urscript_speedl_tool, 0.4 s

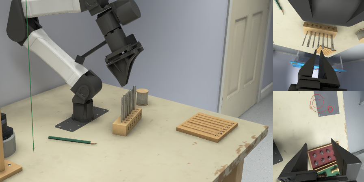R -282 422 601, 41 91 8, 78 -31 -54, 75. L -26 408 1221, 48 86 -18, 37 -1 93, 13. Camera 544, 1 34 94, 100 -3 0

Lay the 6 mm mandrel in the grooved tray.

speedl(in_tool([0.000, 0.000, 0.000, 0.00, 0.00, 0.00]), a=5) # right
rq_move(0) # right
speedl(in_tool([-0.002, -0.003, 0.014, -0.06, 0.15, -0.10]), a=5) # left
rq_move(210) # left
